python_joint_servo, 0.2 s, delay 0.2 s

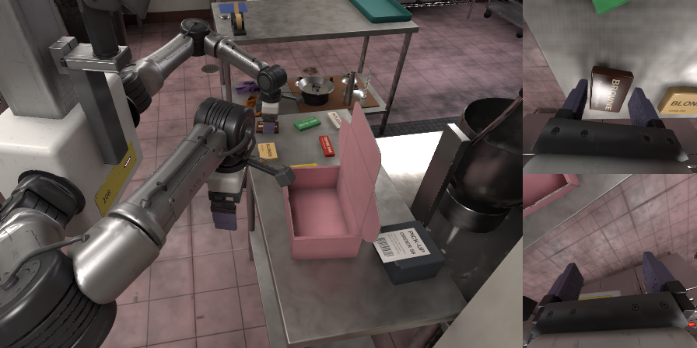R joints 126 41 -98 114 121 -93 72, 413 -153 274, 0 0 -100, 0 -100 0, 94. L joints 107 80 -115 114 91 -82 39, 413 445 25, -4 0 -100, 9 -100 0, 65. Torso joints 238. Base. Camera 530 -600 778, -10 72 -69, 99 14 0
right.servo_j([2.199, 0.708, -1.711, 1.989, 2.111, -1.629, 1.261])
right.gripper.move(0.094)
left.servo_j([1.863, 1.390, -2.011, 1.988, 1.582, -1.440, 0.676])
left.gripper.move(0.065)
torso.move(0.238)
base.move(0.000, 0.000, 0.000)

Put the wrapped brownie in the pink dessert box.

left.servo_j([1.837, 1.387, -2.019, 1.983, 1.566, -1.410, 0.677])
left.gripper.move(0.062)
